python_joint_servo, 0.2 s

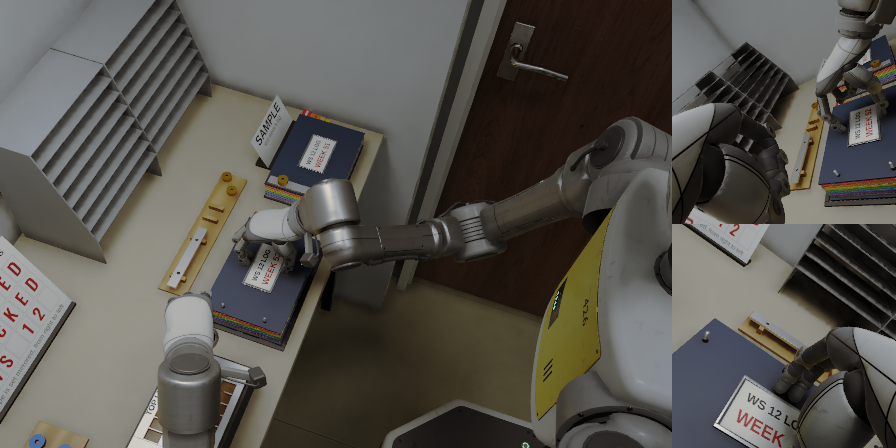R joints 21 13 -32 113 1 -93 42, 594 -116 62, -1 4 -100, 100 -2 -1, 57, tips 13 15 134, 26 87 136, 7 88 135, -11 44 66. L joints 82 62 -109 106 -12 -1 98, 618 90 161, 13 -23 -96, -49 83 -27, 0, tips 25 -67 94, 24 -58 110, 6 -43 69, -11 -41 63. Torso joints 777. Base. Camera 346 483 1128, 12 -56 -82, -95 -31 8
right.servo_j([0.365, 0.228, -0.550, 1.980, 0.015, -1.627, 0.730])
right.gripper.move(0.057)
right.move_thumb(0.013, 0.015, 0.134)
right.move_index(0.026, 0.087, 0.136)
right.move_middle(0.007, 0.088, 0.135)
right.move_ring(-0.011, 0.044, 0.066)
left.servo_j([1.432, 1.078, -1.910, 1.852, -0.210, -0.013, 1.717])
left.gripper.move(0.000)
left.move_thumb(0.025, -0.067, 0.094)
left.move_index(0.024, -0.058, 0.110)
left.move_middle(0.006, -0.043, 0.069)
left.move_ring(-0.011, -0.041, 0.063)
torso.move(0.777)
base.move(0.000, 0.000, 0.000)

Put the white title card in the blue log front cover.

right.servo_j([0.377, 0.233, -0.561, 1.969, -0.018, -1.594, 0.732])
right.gripper.move(0.056)
right.move_thumb(0.013, 0.014, 0.134)
right.move_index(0.026, 0.086, 0.136)
right.move_middle(0.007, 0.087, 0.135)
left.move_thumb(0.023, -0.064, 0.104)
left.move_index(0.023, -0.050, 0.075)
